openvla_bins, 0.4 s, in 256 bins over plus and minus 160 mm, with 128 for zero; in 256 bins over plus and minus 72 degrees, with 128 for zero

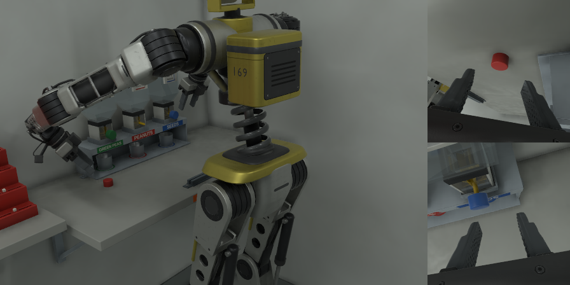R -101 -143 1762, -32 73 60, 68 -27 68, 48. L -395 76 1478, 63 66 41, -28 -30 91, 64. Base. Camera 610, -4 -95 -32

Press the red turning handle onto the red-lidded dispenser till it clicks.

133 124 129 120 132 121 111 136 138 133 129 127 125 147 128 128 128
